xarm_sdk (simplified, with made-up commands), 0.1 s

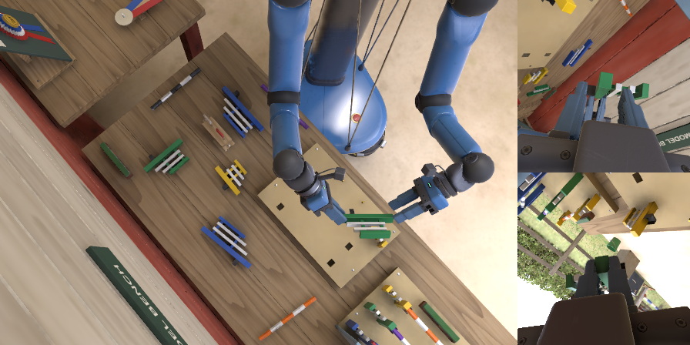R 600 -50 243, 47 66 -58, -75 -5 -66, 15. L 580 99 254, 47 -75 -47, 75 5 66, 40. Base. Camera 728 -260 1506, -18 -1 -98, -5 100 0
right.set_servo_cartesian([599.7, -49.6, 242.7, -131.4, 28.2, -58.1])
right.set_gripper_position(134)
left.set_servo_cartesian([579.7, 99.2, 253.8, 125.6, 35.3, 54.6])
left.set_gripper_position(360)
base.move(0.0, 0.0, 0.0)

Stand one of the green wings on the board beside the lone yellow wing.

right.set_servo_cartesian([600.3, -49.0, 243.6, -131.4, 27.6, -58.1])
right.set_gripper_position(0)
left.set_servo_cartesian([553.3, 119.8, 259.8, 123.8, 34.8, 51.6])
base.move(0.1, 0.0, 0.0)
